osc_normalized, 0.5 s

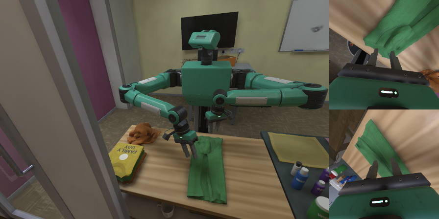R 641 -25 909, 21 33 -92, -44 -81 -39, 38. L 418 71 910, -3 -9 -100, 57 -82 6, 36. Base. Camera 1184 41 1458, -83 -28 -48, -28 96 -7

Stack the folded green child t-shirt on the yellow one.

[-0.503, -0.099, 0.036, 0.032, 0.291, -0.438, 0.24, -0.082, 0.200, 0.019, -0.149, 0.028, 0.487, 0.23, 0.000, 0.000, 0.000]
